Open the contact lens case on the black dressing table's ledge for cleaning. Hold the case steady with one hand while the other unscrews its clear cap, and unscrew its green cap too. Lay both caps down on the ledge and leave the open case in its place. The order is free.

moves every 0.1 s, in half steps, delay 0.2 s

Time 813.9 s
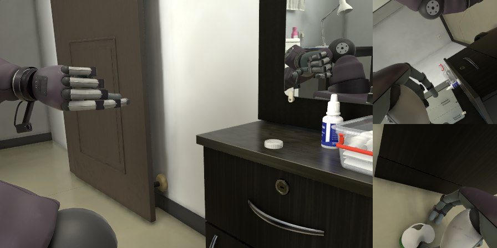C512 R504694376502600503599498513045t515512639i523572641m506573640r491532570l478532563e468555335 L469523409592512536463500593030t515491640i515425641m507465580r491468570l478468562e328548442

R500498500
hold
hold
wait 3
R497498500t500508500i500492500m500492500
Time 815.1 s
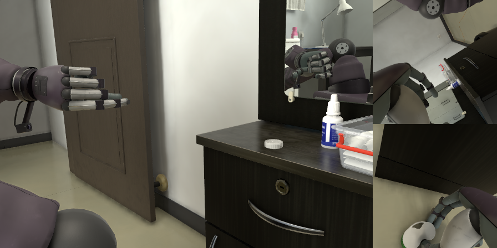C512 R503694377502600503599498512031t515518640i524564641m506564640r491532570l478532563e468555335 L469523409592512536463500593030t515491640i515425641m507465580r491468570l478468562e328548442

Rr500500496l500500497
R499498501t500497501i500501500m500502501r500500503l500500502
Rt499500500i499498499m500501500r500500503l500500502
Rt500505499i499496499m500499500r500501499l500501499
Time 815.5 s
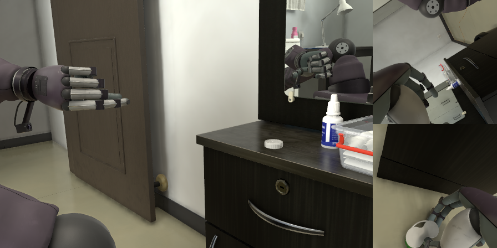C512 R502694377502600503599498512022t515525639i524563640m506561639r491532566l478532560e468555333 L469523409592512536463500593030t515491640i515425641m507465580r491468570l478468562e328548442

Rt500508498i499495499m500496499
Rl500500497
Rt501506499i500495499m500497499r500501497l500501497
Rr500501497
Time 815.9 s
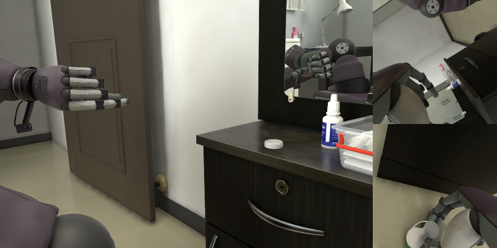C512 R502694377502600503599498512020t515526639i523562640m506561639r491533565l478532559e468556333 L469523409592512536463500593030t515491640i515425641m507465580r491468570l478468562e328548442

Rt501506499r500501497l500501497
Ri499495499r500501497l500501497
Rt501505499i499496499m500498500r500501497
Rt501504499m500499500r500501497l499501498
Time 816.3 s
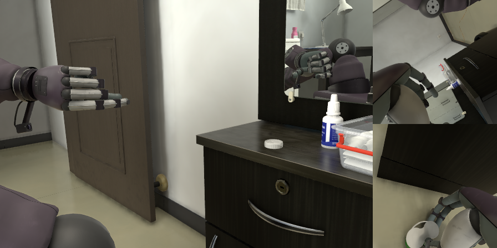C512 R502694377502600503599498512020t515526639i524561640m506560639r491534562l478533556e468556333 L469523409592512536463500593030t515491640i515425641m507465580r491468570l478468562e328548442

Rt501503500i499497499r500500499
Rt501502500i500498499r500499501l500500501
Rt501501500m500500501r500499503l500499502
Ri500498500r500499504l500499503
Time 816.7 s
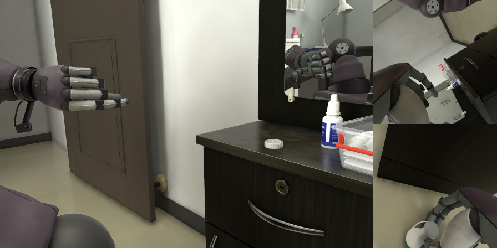C512 R502694377502600503599498512020t515525639i523561640m506560640r491535559l477534553e468556333 L469523409592512536463500593030t515491640i515425641m507465580r491468570l478468562e328548442

Rt500501500m500501500r500499504l500499503
Ri499498500r500499503l500499503
Rt500505499i499497499m500499499
Rt501509498i499495498m500496499r500501499l500500499
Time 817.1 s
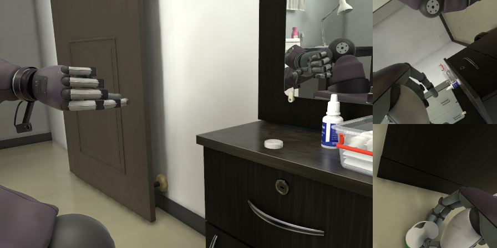C512 R502694377502600503599498512022t515525640i524561641m506561640r491534564l477533557e468556333 L469523409592512536463500593030t515491640i515425641m507465580r491468570l478468562e328548442

Rr500501497l500501497
Ri499494498
Rt501508498r500501497l500501497
Rt501507499i499495499r500501497l500501497
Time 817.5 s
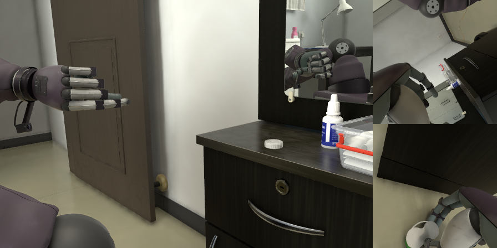C512 R502694377502600503599498512019t515526639i523560640m506559640r491534562l477533555e468556333 L469523409592512536463500593030t515491640i515425641m507465580r491468570l478468562e328548442

Rt501505499i500496499m500499500l500501498
hold
R500494500
R500490500
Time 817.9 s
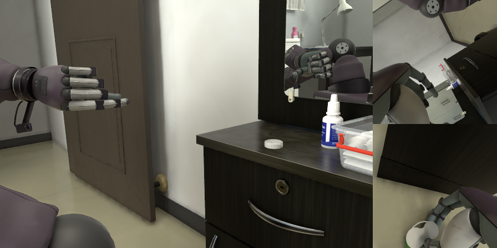C512 R502694377502600503599498512020t515526639i524560641m506560640r491535559l477535553e468556333 L469523409592512536463500593030t515491640i515425641m507465580r491468570l478468562e328548442

R500482500
R499476499r500500501l500500501
R499474499t501505499
R500476500
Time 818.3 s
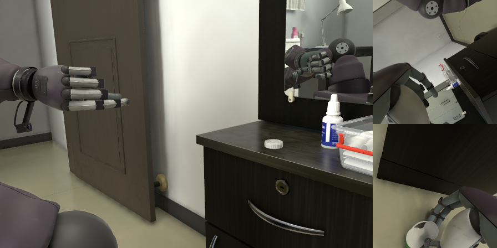C512 R502693377502600503599498512020t515526639i524560641m506560640r491535559l477535553e468555333 L469523409592512536463500593030t515491640i515425641m507465580r491468570l478468562e328548442

R499482501l500500501
hold
hold
hold
